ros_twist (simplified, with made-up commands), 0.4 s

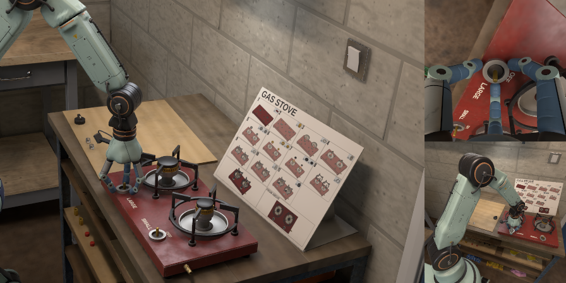R 349 -251 67, 0 0 -100, 100 2 0, 43, tips 0 -30 146, 26 15 147, -25 15 146. Base. Camera -149 -1677 988, 42 79 -46, 90 -44 7

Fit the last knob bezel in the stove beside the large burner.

twist: {linear: {x: 0.000, y: 0.000, z: 0.000}, angular: {x: 0.00, y: 0.00, z: 0.00}}
gripper: {position: 0.024}
thumb: {thumb_x: 0.000, thumb_y: 0.004, thumb_z: 0.000}
index: {index_x: -0.008, index_y: -0.003, index_z: -0.003}
middle: {middle_x: 0.007, middle_y: -0.004, middle_z: -0.002}
cmd_vel: {linear: {x: 0.000, y: 0.000}, angular: {z: 0.000}}
